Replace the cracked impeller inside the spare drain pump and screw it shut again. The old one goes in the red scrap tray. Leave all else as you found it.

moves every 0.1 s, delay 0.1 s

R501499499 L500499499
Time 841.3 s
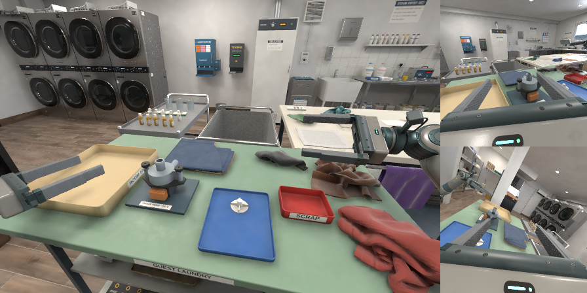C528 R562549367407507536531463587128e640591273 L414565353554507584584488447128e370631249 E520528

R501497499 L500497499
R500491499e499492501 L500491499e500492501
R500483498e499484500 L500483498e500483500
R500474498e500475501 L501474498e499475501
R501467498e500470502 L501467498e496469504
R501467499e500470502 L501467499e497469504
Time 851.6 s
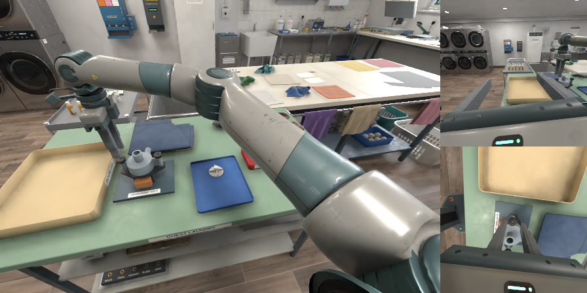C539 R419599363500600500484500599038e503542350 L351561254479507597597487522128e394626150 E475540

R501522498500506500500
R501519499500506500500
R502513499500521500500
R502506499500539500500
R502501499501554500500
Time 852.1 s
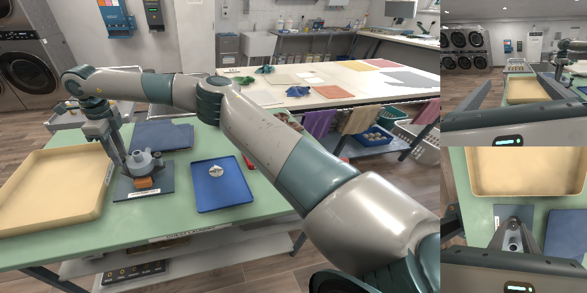C539 R419607362500600500502500600038e503546351 L351561254479507597597487522128e394626150 E475540

R501499499501561500500
R501499499501563500500
R501499499500560501500
R501499500500543501500
R502499500500524500500
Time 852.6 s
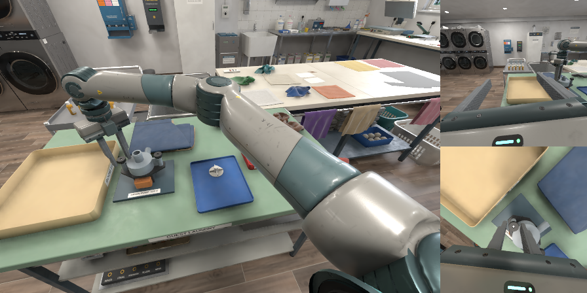C539 R419607362500600500576500566038e503545351 L351561254479507597597487522128e394626150 E475540

hold
R501499499500503500463
hold
hold
hold
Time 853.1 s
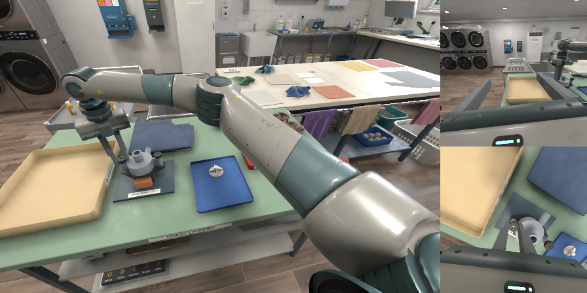C539 R419607362500600500584500555024e503545351 L351561254479507597597487522128e394626150 E475540

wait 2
R502499500500479500500
R502498500500457500500
R502498500500440500500
R502498500500434500500
R502498500500432500500
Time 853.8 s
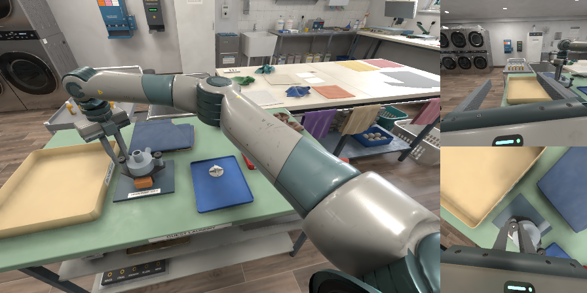C539 R419607362500600500551500586024e503545351 L351561254479507597597487522128e394626150 E475540

R502498499500432500500
R502498499500431500500
R502498499500432500500
R502498499500431500500
R502498499500432500500
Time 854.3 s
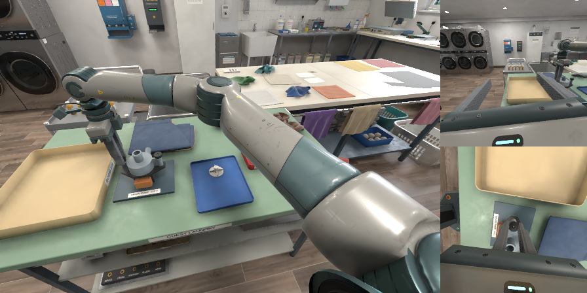C539 R419607362500600500459500591024e503545351 L351561254479507597597487522128e394626150 E475540

R502498499500431500500
R502498499500432500500
R502498499500432500500
R502498499500432500500
R502498499500431500500
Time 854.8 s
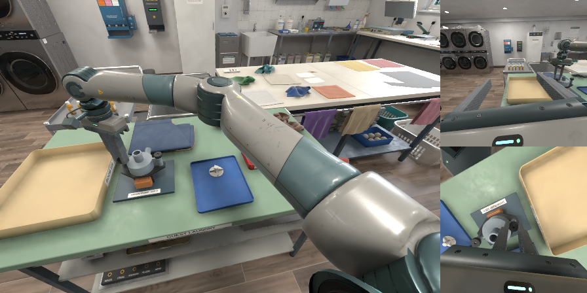C539 R419607362500600500402500518024e503546351 L351561254479507597597487522128e394626150 E475540

R502498499500431500500
R502498499500431500500
R502498499500432500500
R502498499500432500500
R502498499500435500500
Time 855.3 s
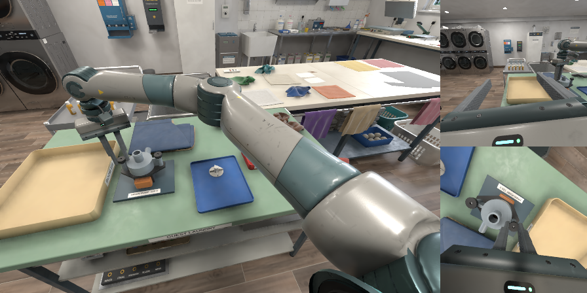C539 R419607362500600500430500429024e503546351 L351561254479507597597487522128e394626150 E475540

R502498499500453500500
R503498499500474500500
hold
R503498499500497500500
hold
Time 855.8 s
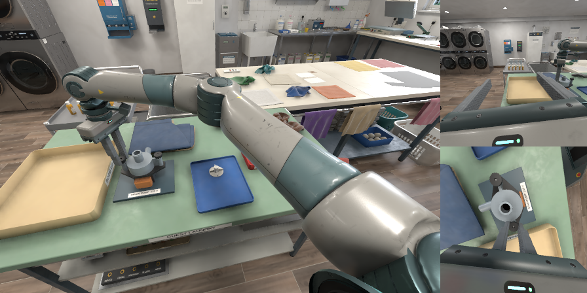C539 R419607362500600500473500404024e504546351 L351561254479507597597487522128e394626150 E475540

hold
hold
R502498499500523500511
R502498499500547500500
R502498499500565500500
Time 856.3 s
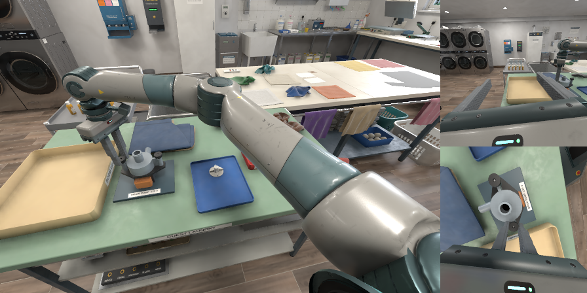C539 R419607362500600500455500411035e503546351 L351560254479507597597487522128e394626150 E475540

R501499499500571500500
R501500499500573500500
R501499500500573500500
R501499500500574500500
R501499500500573500500
